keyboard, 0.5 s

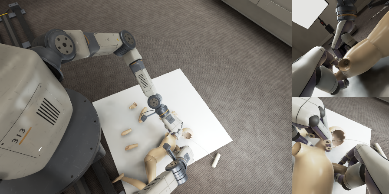R 192 887 170, -16 94 29, 88 0 48, 7, tips 14 34 123, 15 66 126, 7 45 63, -10 43 55, -22 42 51. L 179 855 236, 35 87 -35, -54 49 69, 14, tips 15 -25 125, 15 -63 125, 6 -45 62, -10 -43 56, -22 -41 51. Base. Camera 908, 2 88 48, 100 -3 0

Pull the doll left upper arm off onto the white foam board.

R> a2 r6 s1 x7 L> f10 x14 thumb 0 -1 -1 index -1 -3 2
